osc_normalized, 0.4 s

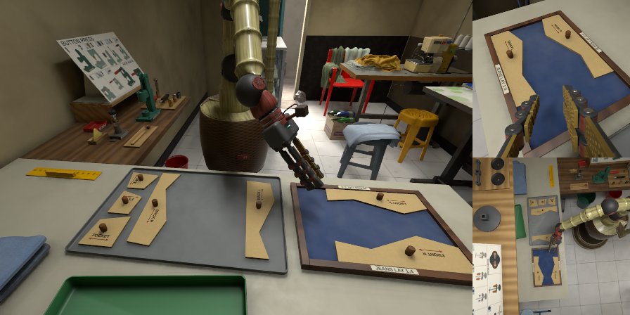R 670 67 99, 49 50 -71, 71 -70 0, 36. Camera 1080 -238 470, -81 19 -55, 23 97 -1

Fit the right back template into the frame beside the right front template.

[-0.119, -0.575, 0.003, 0.009, -0.003, -0.032, 0.46]
